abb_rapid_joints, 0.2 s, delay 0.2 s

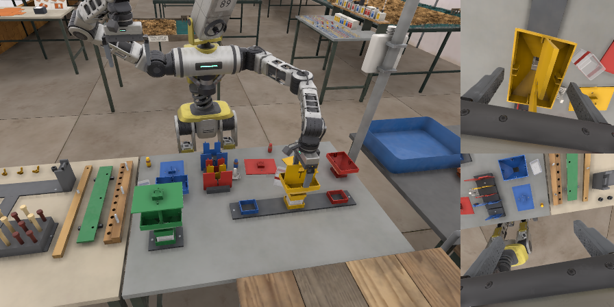R joints 167 56 -125 101 -46 115 -138, 301 -301 1317, 0 0 -100, 0 -100 0, 110. L joints 88 27 -96 48 93 -84 -73, 598 257 969, 0 0 -100, -100 6 0, 100. Torso joints 464. Base. Camera 1273 -194 1651, -76 20 -61, 23 97 3
T_ROB_R: MoveAbsJ [167.2,56.0,-124.9,100.6,-45.5,115.2,-138.1], vmax, fine, tool0;
T_ROB_R: g_MoveTo 110.0;
T_ROB_L: MoveAbsJ [88.0,27.1,-95.5,47.9,93.2,-84.1,-73.0], vmax, fine, tool0;
T_ROB_L: g_MoveTo 100.3;
Set_torso [463.7];
Set_base [0.0,0.0,0.0];

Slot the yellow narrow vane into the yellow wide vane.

T_ROB_R: MoveAbsJ [167.2,56.0,-124.9,100.7,-45.5,115.2,-138.1], vmax, fine, tool0;
T_ROB_L: MoveAbsJ [89.9,28.2,-94.9,51.1,93.2,-86.2,-69.3], vmax, fine, tool0;
